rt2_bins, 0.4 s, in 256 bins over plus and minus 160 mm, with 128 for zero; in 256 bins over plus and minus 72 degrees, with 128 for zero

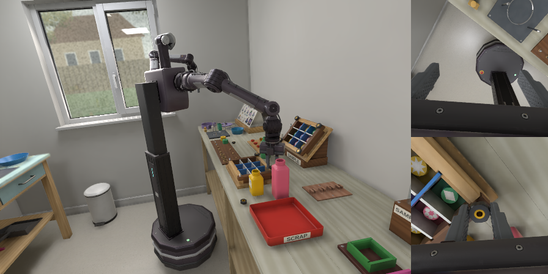R 161 -733 80, -1 0 -100, 38 -93 0, 28. L 443 255 406, 0 0 -100, 0 -100 0, 110. Base. Camera -640 -1281 552, 57 76 -30, 78 -62 -10

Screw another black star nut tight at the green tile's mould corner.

0 128 128 124 128 128 128 216 128 128 128 128 128 128 0 128 128 128
